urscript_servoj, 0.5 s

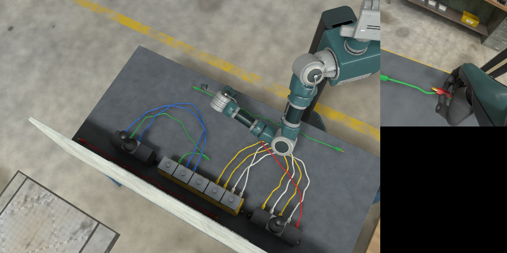R joints 32 17 124 112 -70 -90 95, -119 -462 64, -17 -21 -96, -61 79 -6, 1, tips 18 34 106, 18 56 109, 7 45 63, -10 43 56, -22 42 51. Torso joints 782. Base. Camera 695 -678 1760, -39 2 -92, 24 97 -9
servoj([0.5635, 0.2888, 2.1602, 1.9519, -1.2272, -1.5635, 1.6522])
rq_move(253)
set_thumb([0.018, 0.034, 0.106])
set_index([0.018, 0.056, 0.109])
set_middle([0.007, 0.045, 0.063])
set_ring([-0.010, 0.043, 0.056])
set_little([-0.022, 0.042, 0.051])
set_torso([0.782])
set_base([0.000, 0.000, 0.0000])

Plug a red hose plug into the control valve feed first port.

servoj([0.6503, 0.1224, 1.9664, 2.0965, -1.1557, -1.5142, 1.4461])
rq_move(255)
set_thumb([0.021, 0.058, 0.090])
set_index([0.025, 0.032, 0.089])
set_ring([-0.011, 0.043, 0.056])
set_base([0.000, 0.000, 0.0004])
